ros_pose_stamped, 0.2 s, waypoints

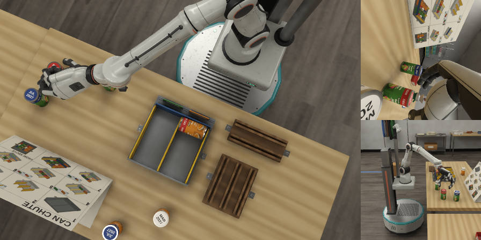R 521 -577 128, -29 -82 -50, 94 -34 1, 74, tips 21 19 177, 34 114 178, 9 114 178, -14 57 93, -30 55 84. Base. Camera 669 -35 1220, -15 -6 -99, -40 92 1
pose: {position: {x: 0.5209, y: -0.5765, z: 0.1275}, orientation: {x: 0.710, y: 0.496, z: -0.406, w: 0.290}}
gripper: {position: 0.0741}
thumb: {thumb_x: 0.0212, thumb_y: 0.0188, thumb_z: 0.1767}
index: {index_x: 0.0336, index_y: 0.1140, index_z: 0.1784}
middle: {middle_x: 0.0093, middle_y: 0.1143, middle_z: 0.1780}
ring: {ring_x: -0.0143, ring_y: 0.0570, ring_z: 0.0934}
little: {little_x: -0.0300, little_y: 0.0554, little_z: 0.0843}
base: {forward: 0.0000, left: 0.0000, turn_left: 0.000}

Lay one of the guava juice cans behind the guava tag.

pose: {position: {x: 0.5199, y: -0.5785, z: 0.1238}, orientation: {x: 0.710, y: 0.496, z: -0.406, w: 0.290}}
gripper: {position: 0.0724}
thumb: {thumb_x: 0.0212, thumb_y: 0.0204, thumb_z: 0.1767}
index: {index_x: 0.0336, index_y: 0.1125, index_z: 0.1784}
middle: {middle_x: 0.0093, middle_y: 0.1128, middle_z: 0.1780}
ring: {ring_x: -0.0144, ring_y: 0.0578, ring_z: 0.0927}
little: {little_x: -0.0295, little_y: 0.0553, little_z: 0.0843}
